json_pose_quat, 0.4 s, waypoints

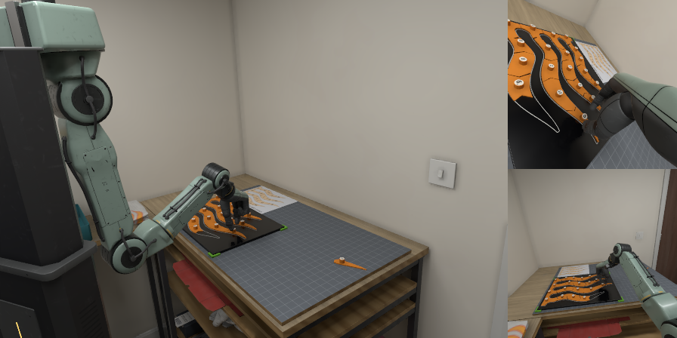R 525 -133 63, 3 0 -100, 100 -1 3, 14, tips 19 33 148, 20 79 150, 8 53 89, -13 48 80. Base. Camera -531 -688 628, 88 38 -29, 38 -92 -7
{"arm": {"position": [0.525, -0.133, 0.063], "rotation": [0.011, 0.709, 0.705, 0.011], "gripper": 0.014, "thumb": [0.019, 0.033, 0.148], "index": [0.020, 0.079, 0.150], "middle": [0.008, 0.053, 0.089], "ring": [-0.013, 0.048, 0.080]}, "base": [0.000, 0.000, 0.000]}

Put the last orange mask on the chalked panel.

{"arm": {"position": [0.500, -0.270, 0.075], "rotation": [0.009, 0.701, 0.713, 0.010], "thumb": [0.020, 0.033, 0.148], "index": [0.020, 0.080, 0.150]}}
